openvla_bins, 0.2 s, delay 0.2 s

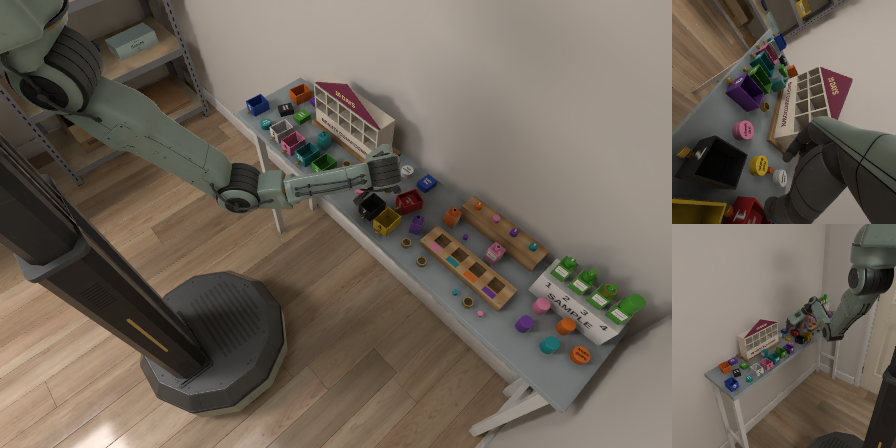R 158 -131 1185, 47 32 82, -36 -78 51, 39, tips 19 16 148, 20 96 150, 8 52 89, -13 48 80. Base. Camera 1008, -2 -55 -83

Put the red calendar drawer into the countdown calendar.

137 135 131 128 128 128 85 128 128 128 128 128 128 128 128 128 128 128 128 128 128 128
